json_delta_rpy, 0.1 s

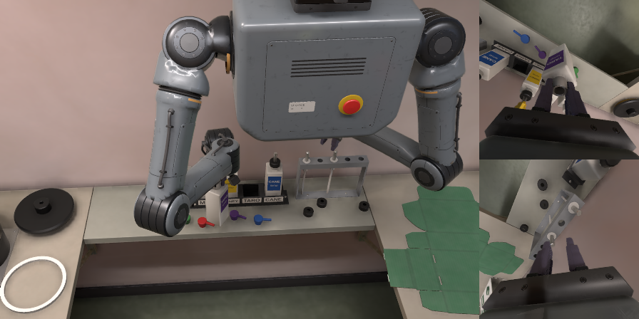R 334 -177 270, 20 -7 -98, 70 71 9, 30. L 201 203 255, 20 6 -98, -30 95 0, 27. Base. Camera -805 222 1336, 71 -6 -70, -8 -100 1

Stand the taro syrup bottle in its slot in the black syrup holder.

{"right": {"position": {"x": -0.4, "y": -8.6, "z": -7.8}, "rotation": {"roll": -1.0, "pitch": -0.9, "yaw": 3.3}}, "left": {"position": {"x": 3.0, "y": -15.3, "z": -0.9}, "rotation": {"roll": -0.1, "pitch": 0.1, "yaw": -3.9}, "grip": 0.00}}
